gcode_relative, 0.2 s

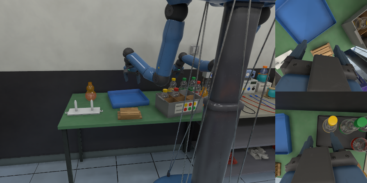R 650 17 203, 46 15 -87, 30 -95 0, 60. L 426 398 235, 25 -16 -96, -56 -83 0, 94. Base. Camera -874 500 636, 93 -10 -35, -10 -99 3

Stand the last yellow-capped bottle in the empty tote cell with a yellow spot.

T1 G91 G1 X39.9 Y-21.5 Z0.1 A0.7 B-1.2 C-0.8 S60.2
